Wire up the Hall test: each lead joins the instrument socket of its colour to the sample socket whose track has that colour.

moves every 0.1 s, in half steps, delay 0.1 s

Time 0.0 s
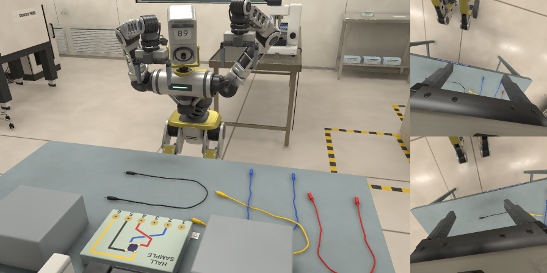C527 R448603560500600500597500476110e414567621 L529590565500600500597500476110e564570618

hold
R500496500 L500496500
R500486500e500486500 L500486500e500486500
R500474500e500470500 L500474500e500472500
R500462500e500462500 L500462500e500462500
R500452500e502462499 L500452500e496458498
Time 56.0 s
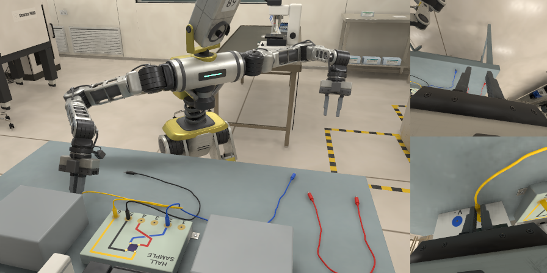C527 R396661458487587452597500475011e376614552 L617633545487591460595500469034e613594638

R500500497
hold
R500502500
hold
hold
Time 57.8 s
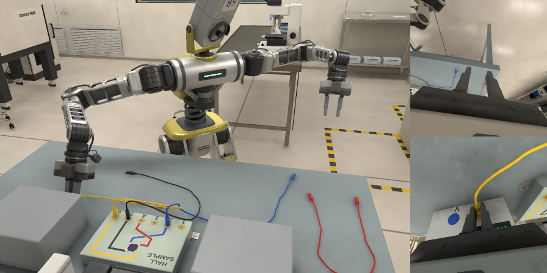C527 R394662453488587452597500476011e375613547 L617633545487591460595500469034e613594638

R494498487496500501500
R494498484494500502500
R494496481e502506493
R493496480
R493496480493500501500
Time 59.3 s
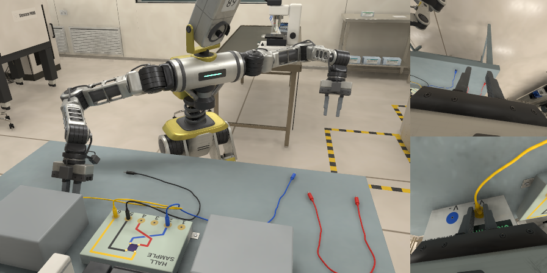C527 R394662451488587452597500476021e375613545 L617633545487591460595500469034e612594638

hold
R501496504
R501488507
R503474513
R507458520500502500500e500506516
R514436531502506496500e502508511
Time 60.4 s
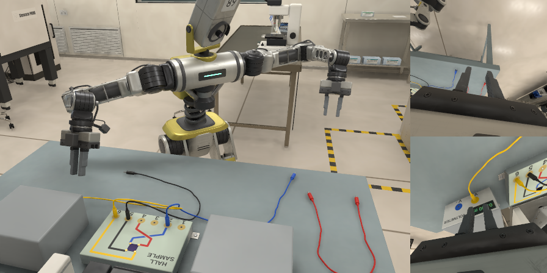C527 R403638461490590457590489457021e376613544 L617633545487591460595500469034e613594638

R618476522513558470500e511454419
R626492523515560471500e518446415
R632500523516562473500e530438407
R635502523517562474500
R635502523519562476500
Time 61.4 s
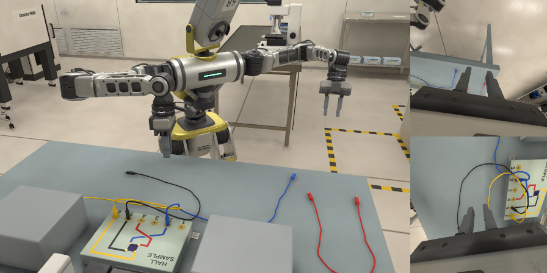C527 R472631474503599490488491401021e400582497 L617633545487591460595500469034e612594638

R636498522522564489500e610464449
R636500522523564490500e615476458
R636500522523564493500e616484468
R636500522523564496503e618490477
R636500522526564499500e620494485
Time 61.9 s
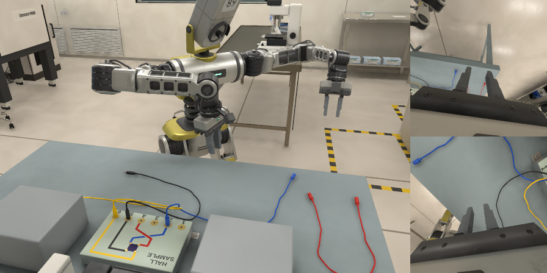C527 R508631481510599508434512426024e431573484 L617633545487591460595500469034e613594638

R636500522527562500500
R636500522527562503500
R632504520528562505504
R623518520529562506500
R614536518529562509500
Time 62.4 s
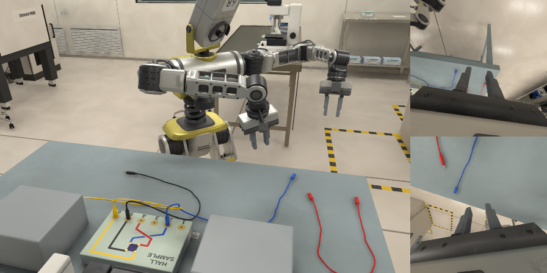C527 R544632487516595525404521481031e464574483 L617633545487591460595500469034e613594638

R595560515529560512500
R578582514527556513503
R559592512525548513500
R543592513521540511500
R527576513514526507500
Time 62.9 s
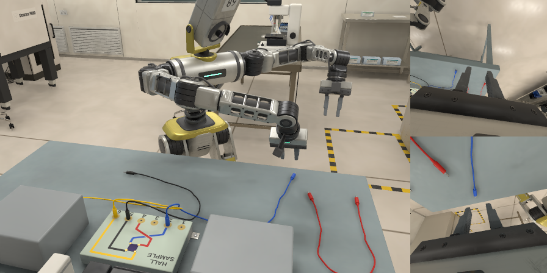C527 R568649493521589541407506536034e488589490 L617633545487591460595500469034e613594638

R516556512507514502500
R508534506
R503518503
hold
R500502500
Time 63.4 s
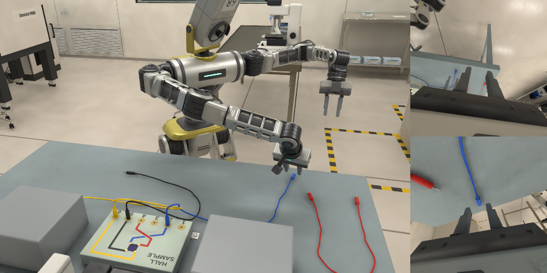C527 R573662496524586544412500548034e492599492 L617633545487591460595500469034e613594638

hold
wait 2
R501508504500500500497
R504518510
R505528514500502500495
R505532514
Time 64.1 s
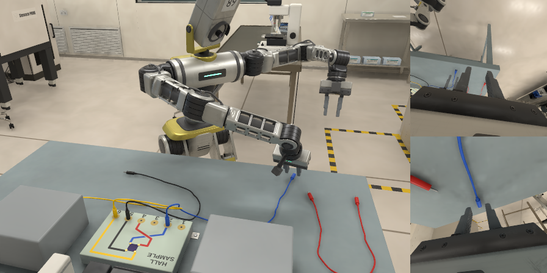C527 R573665497524587544412500548031e492600493 L617633545487591460595500469034e613594638

R504526510
R504516505
R501508502
hold
hold
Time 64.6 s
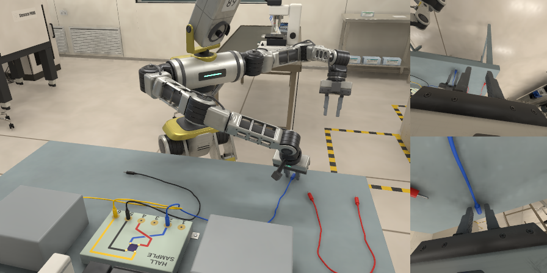C527 R574670499525587544413500549026e493603494 L617633545487591460595500469034e613594638

R500500500500500500474
hold
hold
hold
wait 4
R500494500
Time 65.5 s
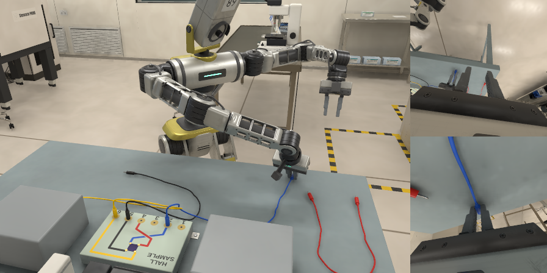C527 R574670499525587544413500549011e493603494 L617633545487591460595500469034e613594638

R500486500
R499466498500498500500
R499444498497494500500
R493424492490486495500
R485408486485476492500
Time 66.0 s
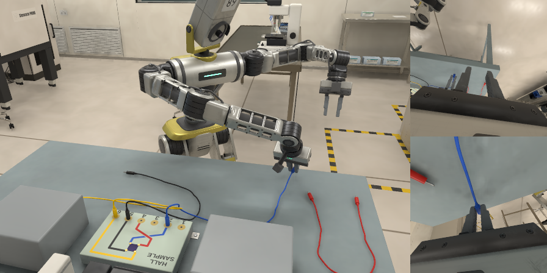C527 R574661499524587543411502546011e492598493 L617633545487591460595500469034e613594638

R472400477481466490500
R458400470478458487500
R438412466475452487500e442434479
R420432463474450488500e428436478
R400458465475450490500e407456472
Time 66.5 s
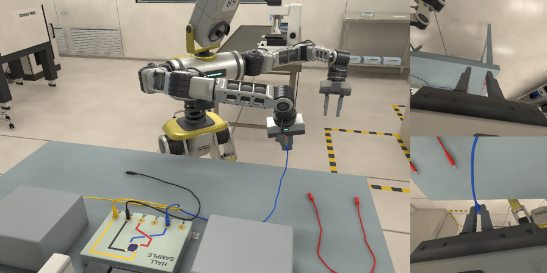C527 R562635491520593531402519508011e482580488 L617633545487591460595500469034e613594638

R385480465475448493500e391472473
R375494466475448493500
R372500469476448494500
R369502469476446497500
R368502467476446500500
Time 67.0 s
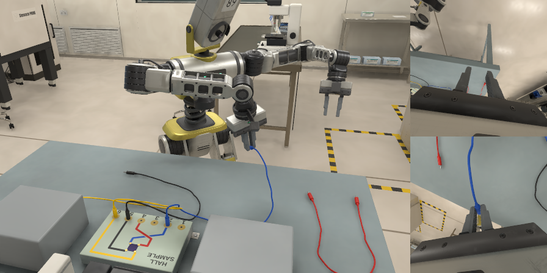C527 R528631482516597517413522455011e452572482 L617633545487591460595500469034e613594638

R369502469477448501500
R369502469479448503500e388508524
R367502470480446504500e389512534
R367502473480446507500
R367502481481446509500
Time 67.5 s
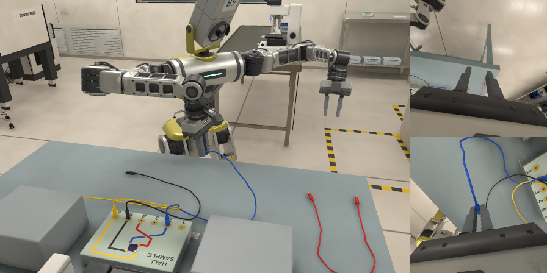C527 R492631474510599502447507415011e419575487 L617633545487591460595500469034e613594638

R366502487481446509500
R366500492481446511500
R365500498482446513500
R365500498483446514500
R364502499485446516500
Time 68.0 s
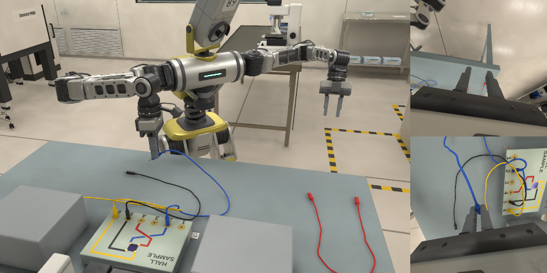C527 R455631471504599487497487401011e391588505 L617633545487591460595500469034e613594638

R364502499485448519500
R364500499485448519500e459576602
R364500499486448520500
R367504500487448522500e479544603
R371514501487448525500e484524607
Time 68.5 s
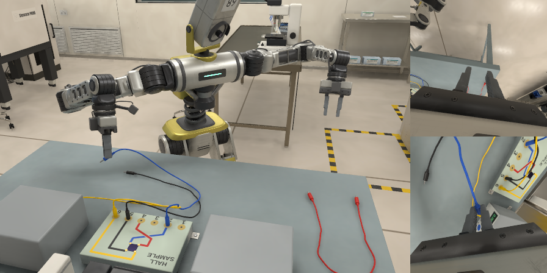C527 R419631472498596472549477416011e377608533 L617633545487591460595500469034e613594638

R378528503487448527500e495524600
R393554508488450529500e505530600
R410576510488450529500e512528596
R426586506490452528500e516522582
R439584497491456526500e515516556
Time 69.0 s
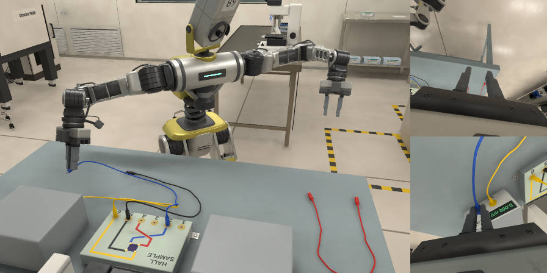C527 R389645474491591459586486452011e376615561 L617633545487591460595500469034e613594638

R452570476493466522500e503498519
R465554457495474518500e490476485
R476536452498484513500e487474467
R486522457
R494510468
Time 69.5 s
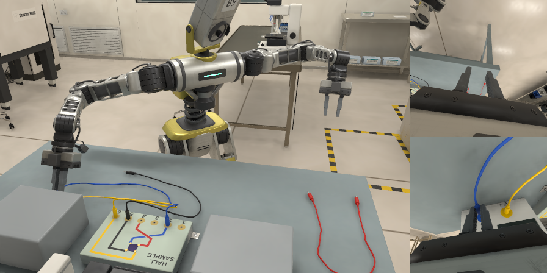C527 R379661465488587452597500475011e376614564 L617633545487591460595500469034e613594638

R498506483
R499502493
hold
hold
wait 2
R499498493
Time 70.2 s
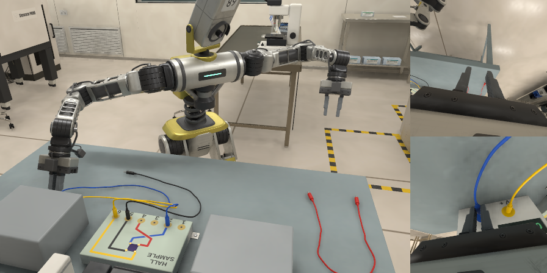C527 R378662461488587452597500475011e375613559 L617633545487591460595500469034e612594638

R497498487
R497500487
R497500487
R497500487
R498500489
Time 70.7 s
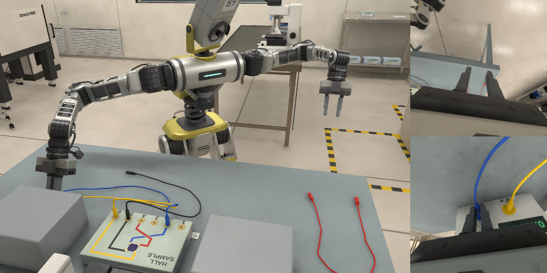C527 R377662459488587452597500475011e375612557 L617633545487591460595500469034e612594638

R498498491498500501500
hold
hold
R498496491496500501500
R497496487
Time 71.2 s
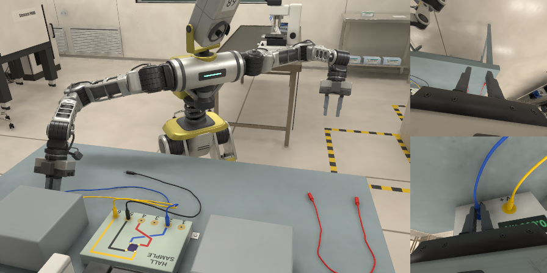C527 R377662457488587452597500475011e375612555 L617633545487591460595500469034e613594638

R497494484496500501500e502510493
R495494483493500501500e502510496
R496494480
R496492480
R497492481494500502500
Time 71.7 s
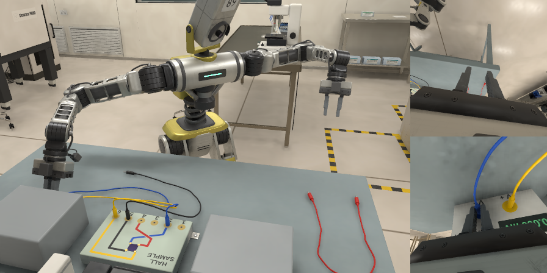C527 R377662455488587451597500475011e375613554 L617633546487591460595500469034e613594638

hold
R498494489496500501500
R499496496497500500500
R500498500498500501500
R500498503500500500510
hold
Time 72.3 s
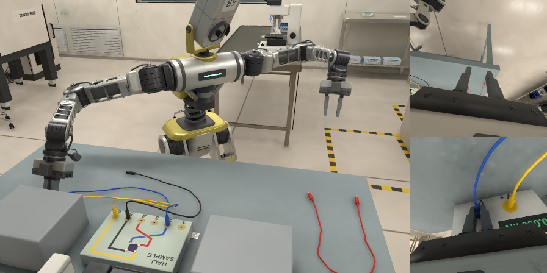C527 R377662455488587452597500476011e375612553 L617633545487591460595500469034e612594638

hold
hold
hold
R501500502
hold
hold
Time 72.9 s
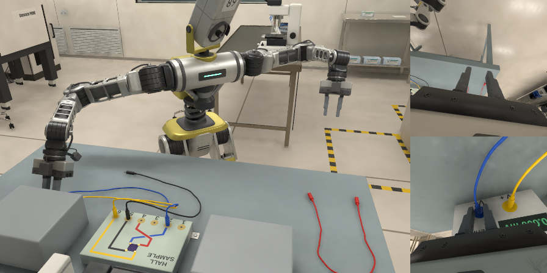C527 R377662456488587452597500476021e375612554 L617633545487591460595500469034e613594638

hold
R500496503 L496500493
R501488507 L491500484500502500500
R503472513 L479502460502506499500
R508454522500498500500e501502520 L467502438503510497500
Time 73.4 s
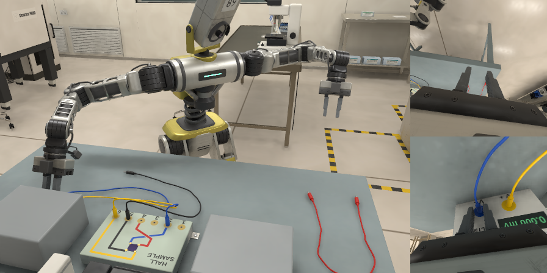C527 R377659457488587452597500475021e375612555 L616633543487591460595500468034e613594636

R515432529503496500500e501500520 L455504415503514495500
R524412530504492502500e499492511 L445502397503516495500
R538402525508484503500e496484490 L441504390505518496500
R556398515513478502500e492476467 L437504388505518496500
R576410505514474501500e494474441 L434504388502518496500
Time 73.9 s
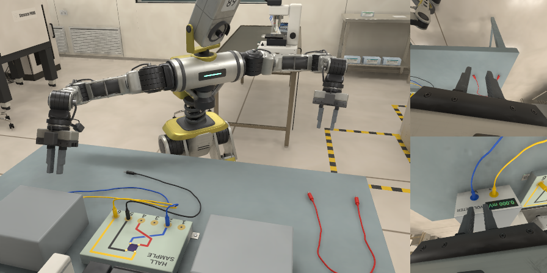C527 R384637464491589455599502484021e375610558 L602634517485593466589498454034e621598608

R594430498514470501500e498474430 L431504390502520496500
R613456492513468502500e502474421 L428502393503520497500
R628480492513468502505 L423504397503518497500
R634494492513468499500 L420504400502518496500
R635502493513468499506 L417504405502520496500
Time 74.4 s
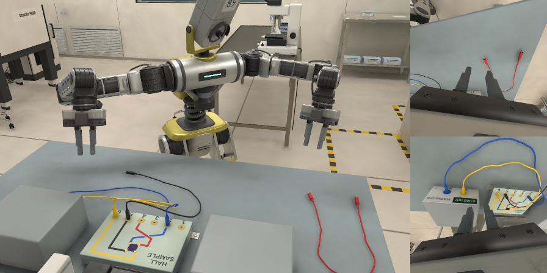C527 R414623463501594465599504513026e375603539 L581635487482595473579497439034e615600572

R629514493510468499500 L412504420503520497500
R619524494509470498503 L404504438502520499500
R598536497509474498500 L392504467502520499500
R571542496506478498500 L384506495502518499500
R541534499503486497500 L380504515502518499500
